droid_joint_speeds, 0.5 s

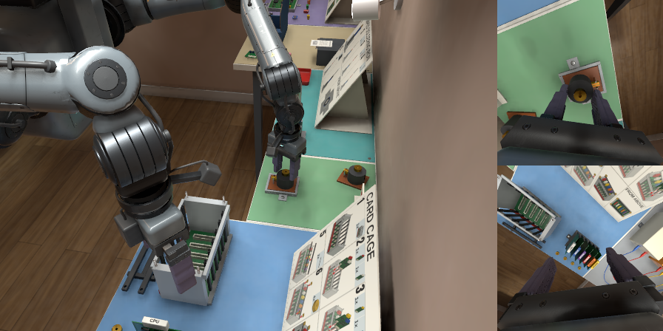R joints -14 131 18 115 -69 34 -95, 415 -402 330, 4 0 -100, 76 -65 3, 94. L joints 101 17 -126 87 -57 12 -138, 523 121 62, 0 0 -100, -88 47 0, 46. Torso joints 585. Base. Camera 625 -726 825, -18 73 -66, 98 21 -3

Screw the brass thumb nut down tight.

[0.00, 0.00, 0.00, 0.00, 0.00, 0.00, 0.00, 0.00, 0.18, 0.20, 0.11, 0.33, -0.06, -0.11, 0.23, 0.51, 0.000, 0.000, 0.000, 0.000]
